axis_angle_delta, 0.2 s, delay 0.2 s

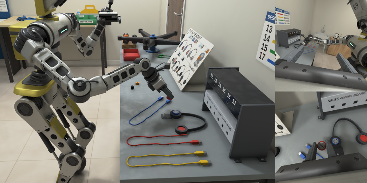R 645 -118 85, 64 17 -75, 25 -97 0, 29. L 285 248 342, 25 -97 -7, -97 -25 1, 110. Base. Camera 594 -1138 616, -9 89 -46, 99 11 1

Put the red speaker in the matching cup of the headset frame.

right position: 1.9 -9.8 -0.5; rotation: -0.04 -0.02 -1.00 8.1; gripper: 0.0
left position: 0.0 0.0 0.0
